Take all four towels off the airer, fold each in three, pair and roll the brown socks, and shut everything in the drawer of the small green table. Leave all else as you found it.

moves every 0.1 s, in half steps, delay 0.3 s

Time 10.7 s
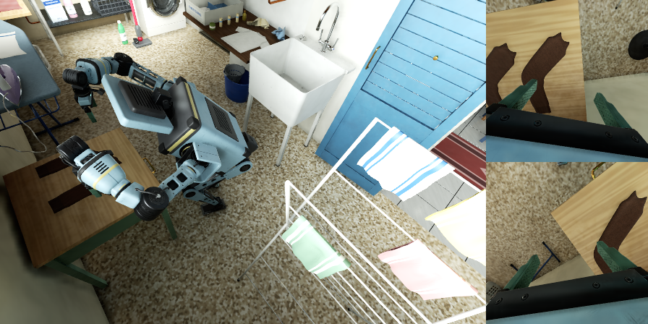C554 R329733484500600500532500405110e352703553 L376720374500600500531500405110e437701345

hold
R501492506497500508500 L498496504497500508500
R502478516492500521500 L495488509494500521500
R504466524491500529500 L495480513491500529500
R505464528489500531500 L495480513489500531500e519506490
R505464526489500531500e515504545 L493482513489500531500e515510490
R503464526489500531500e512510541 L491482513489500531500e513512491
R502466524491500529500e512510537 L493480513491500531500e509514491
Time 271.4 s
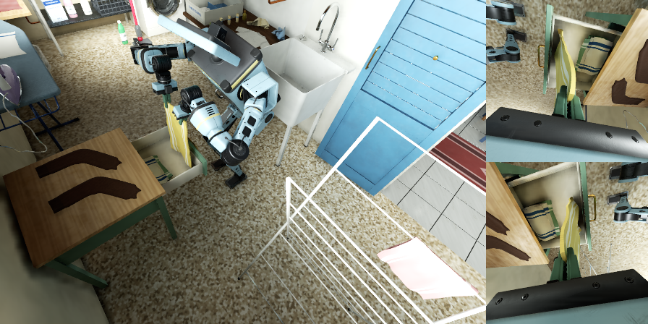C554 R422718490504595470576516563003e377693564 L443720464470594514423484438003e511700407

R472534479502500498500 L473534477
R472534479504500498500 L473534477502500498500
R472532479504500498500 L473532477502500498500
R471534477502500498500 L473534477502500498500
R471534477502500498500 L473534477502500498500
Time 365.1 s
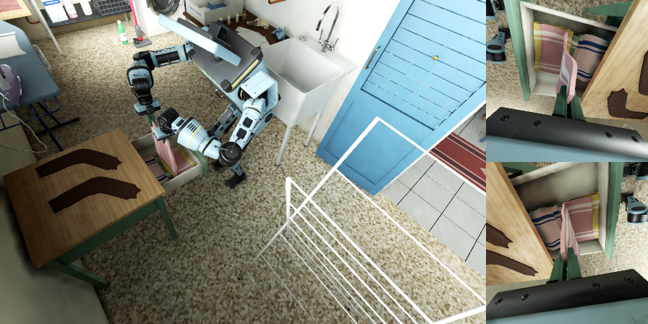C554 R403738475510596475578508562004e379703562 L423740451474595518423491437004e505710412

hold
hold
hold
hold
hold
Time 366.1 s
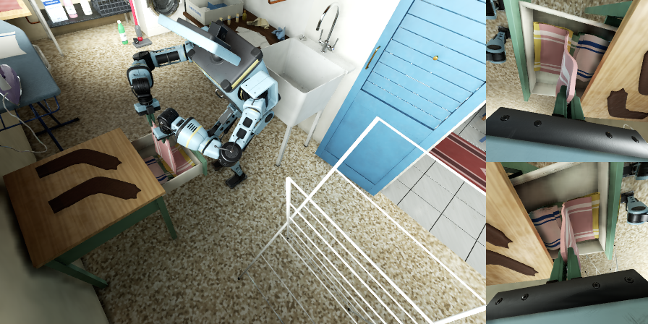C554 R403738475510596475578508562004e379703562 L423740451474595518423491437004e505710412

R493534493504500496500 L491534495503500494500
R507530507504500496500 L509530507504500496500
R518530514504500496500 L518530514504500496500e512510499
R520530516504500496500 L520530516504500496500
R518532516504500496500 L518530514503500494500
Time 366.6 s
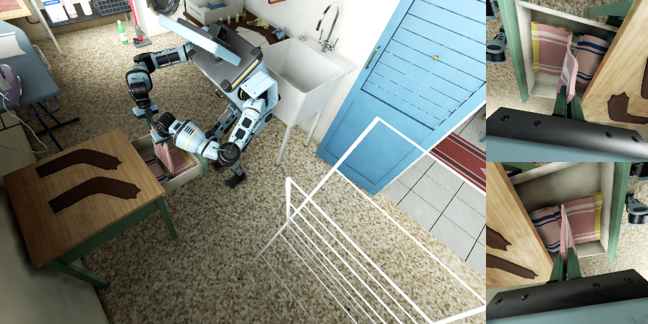C554 R401743473512597477577506563004e380705561 L420745449477595520423494437004e504711413

R518532516504500496500 L520532514505500493500
R522532518504500496500 L522534518
R526536521504500496500 L526536521504500496500
R527536523504500496500 L529536523504500496500
R527536523504500496500 L526536521504500496500
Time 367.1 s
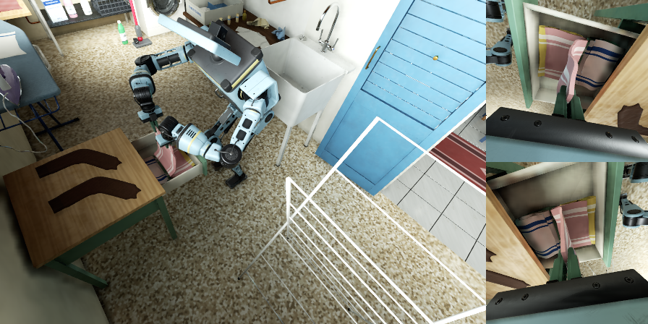C554 R406751477515597479577501563004e380710563 L425753453481595524422500437004e507715413

R526536521504500496500 L526536521504500496500
R526538521504500496500 L529536523504500496500
R527536523504500496500 L529538523502500496500
R527536523e501514512 L526538521502500496500
R529536523504500498500 L526536521504500496500
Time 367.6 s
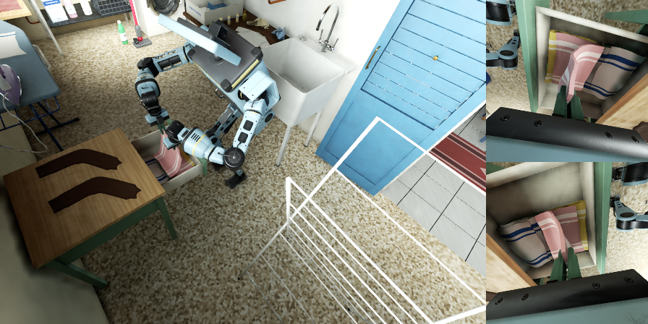C554 R413761483519597482577496563004e381716567 L432763459484595527423504437004e512721414

R524536522504500496500 L526536519504500496500e514512503
R515536512505500493500 L515536510505500493500
R502538504507500491500 L504538504507500491500
R498538498507500491500 L498538498507500489500
R498536498507500491500 L498534498507500491500
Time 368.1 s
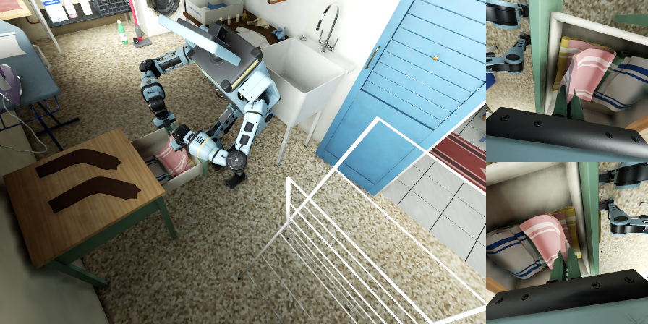C554 R420771489522596485577492563004e382721570 L440773465487595529423508437004e516726415

R500522500 L500522500
hold
hold
hold
L500500498
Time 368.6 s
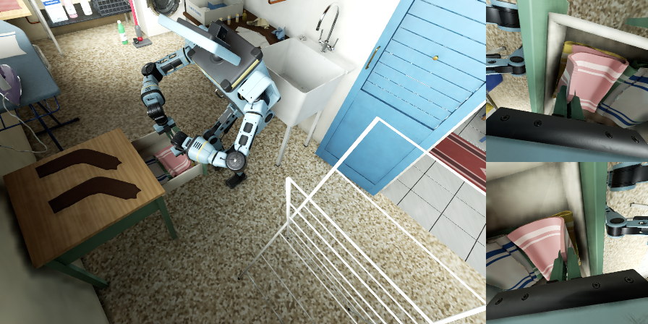C554 R420780489529595490576483562004e385725569 L440782465493594534424518438004e515729417

hold
R498502498502500498500 L500502498502500498500
R493512495506500495500 L496512496503500494500
R491522493507500491500 L491524493507500489500
R489528491509500489500 L489528491509500489500
R489528489509500489500 L489528489509500489500
R489526489509500489500 L489528489509500489500
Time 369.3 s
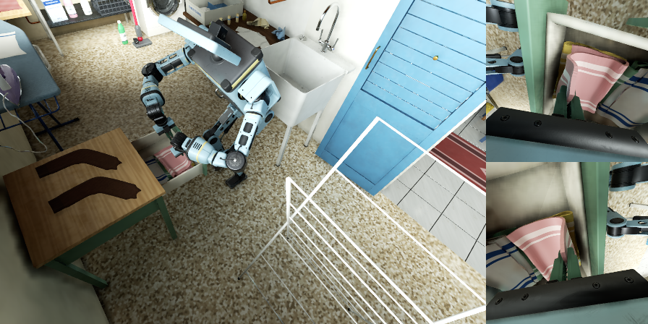C554 R420781489530595492576481562004e385725568 L439783465495593535424519438004e514730417

R487526489509500489500 L489528489509500489500
R480524486507500491500 L482526486507500491500
R476524482505500493500 L478524480505500493500
R474522481506500495500 L476522478503500494500
R476522478506500495500 L476522478503500494500
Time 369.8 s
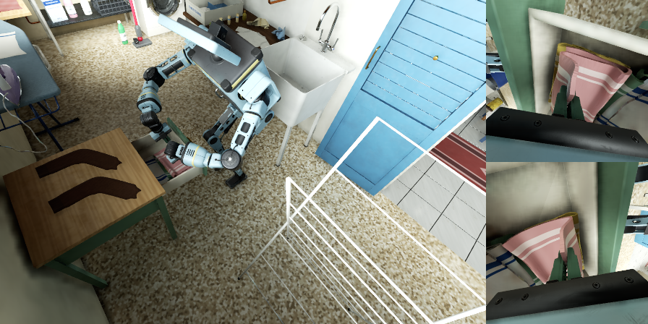C554 R417788486540591500573468560004e388728562 L436790462504590543427532440004e509732421

R474522479506500495500 L474522479503500494500
R476520482504500496500 L478520480504498496500
R485512490502500498500 L487512487
L496504496500500498500
hold
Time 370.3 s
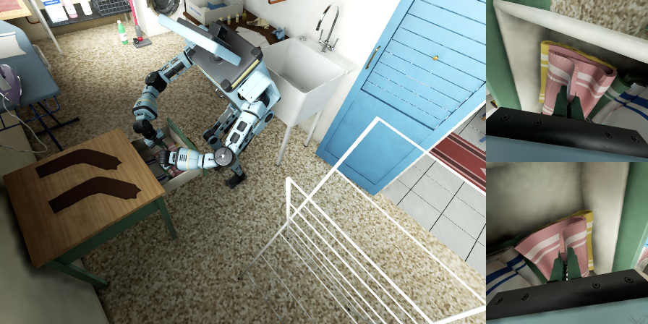C554 R410794480546589504571460558004e393730553 L429796457510587547429539442004e500733426

hold
hold
hold
hold
R500500500500500500506 L500500498500500500510
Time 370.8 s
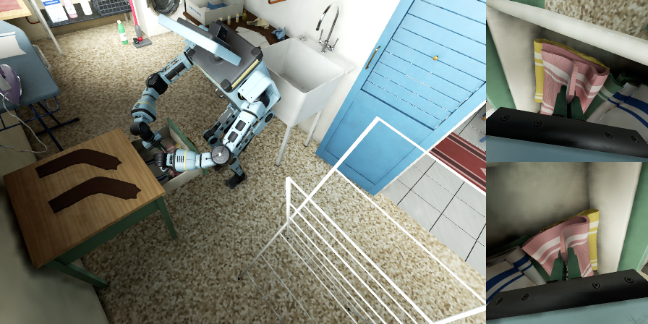C554 R408796479547588505571459558004e394730550 L428798455511587548429541442004e497733428

R498500500500500500516 L498500498500500500516
L498500498
R498498498 L496498498500500502500
R493490495498500502500 L493490495
R489482489496500504500 L489482491498500504500
R485478488496500504500 L485478490496500504500
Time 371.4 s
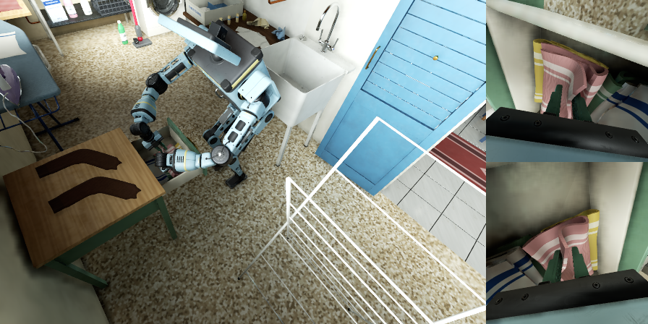C554 R408796479547588505571459558020e394730550 L427798455511587548429541442020e497733428

R485478488496500504500 L487478487494500505500
R487478487496500504500 L485478488494500505500
R487478489495500507500 L487478487495500507500
R491472493491500511500e482482516 L491474493493500511500e512484481
R496466498488500515500e475480531 L498466498488500515500
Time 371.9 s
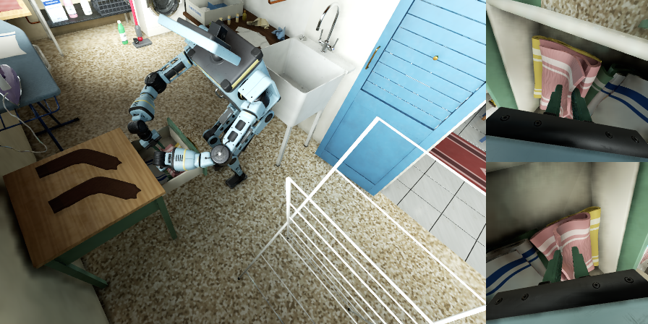C554 R405792477544590503572463559020e393727550 L424793453508588546428537441020e496731427

R500464500486500516500e475482535 L500462500486500518500
R500466500486500516500 L500466500488500517500
R500480500 L498480500493500511500
R500494500498500502500
hold
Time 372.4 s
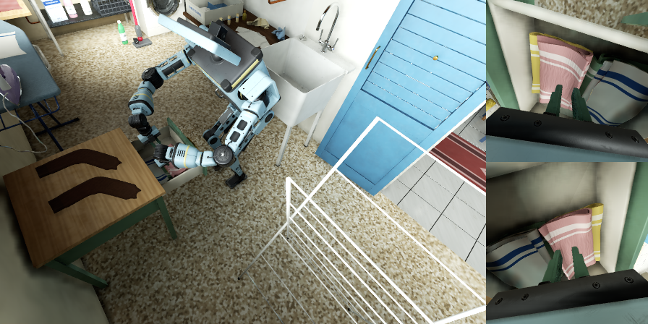C554 R403783475534594494575477562020e388723555 L423785451497593538425523438020e501727422

hold
R484470504491500513503 L492472501493500509504
R469440509485500526507 L484442504486500520507
R463424512481500530500 L481428506484500524500
R465428512483500530503 L483432508484502522503
